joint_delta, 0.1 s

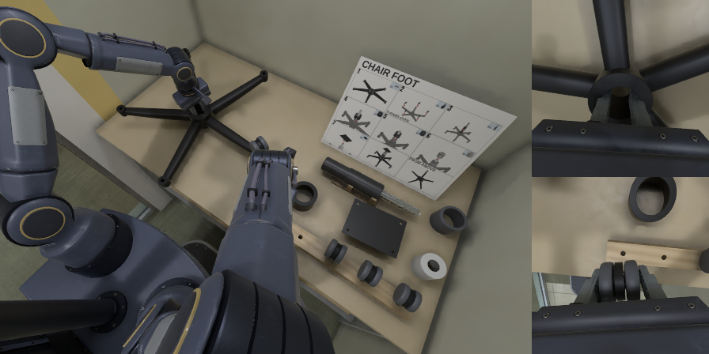R joints -1 20 10 116 -30 49 20, 398 -180 144, 4 2 -100, 19 -98 -1, 54. L joints 6 45 7 83 -40 52 -81, 571 253 77, 11 10 -99, -97 25 -8, 27. Torso joints 509. Base. Camera 221 -301 743, 36 27 -89, 57 -82 -2

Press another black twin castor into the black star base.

R434528522512490480562490 L488491480503527494603508 B500500500
